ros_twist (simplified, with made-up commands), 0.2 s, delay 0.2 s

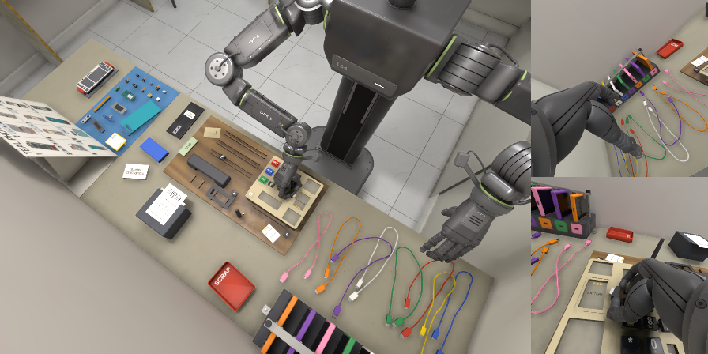R 452 3 870, 13 48 -87, 96 -27 0, 10, tips 15 23 91, 15 55 92, 5 37 62, -8 34 55, -18 33 50. L 423 333 1130, 0 0 -100, -100 0 0, 81, tips 13 10 103, 18 -89 104, 3 -90 105, -11 -90 102, -24 -88 86. Base. Camera 711 111 1738, -28 -23 -93, -58 81 -3

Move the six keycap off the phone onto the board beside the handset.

right_twist: {linear: {x: 0.000, y: 0.000, z: 0.000}, angular: {x: 0.00, y: 0.00, z: 0.00}}
right_gripper: {position: 0.006}
right_thumb: {thumb_x: 0.005, thumb_y: 0.020, thumb_z: -0.009}
right_index: {index_x: 0.001, index_y: -0.015, index_z: -0.004}
right_middle: {middle_x: 0.000, middle_y: 0.000, middle_z: -0.016}
right_ring: {ring_x: 0.000, ring_y: 0.000, ring_z: -0.015}
right_little: {little_x: 0.004, little_y: -0.002, little_z: -0.007}
left_twist: {linear: {x: 0.000, y: 0.000, z: 0.000}, angular: {x: 0.00, y: 0.00, z: 0.00}}
left_gripper: {position: 0.081}
left_thumb: {thumb_x: 0.000, thumb_y: 0.000, thumb_z: 0.000}
left_index: {index_x: 0.000, index_y: 0.000, index_z: 0.000}
left_middle: {middle_x: 0.000, middle_y: 0.000, middle_z: 0.000}
left_ring: {ring_x: 0.000, ring_y: 0.000, ring_z: 0.000}
left_little: {little_x: 0.000, little_y: 0.000, little_z: 0.000}
cmd_vel: {linear: {x: 0.000, y: 0.000}, angular: {z: 0.00}}
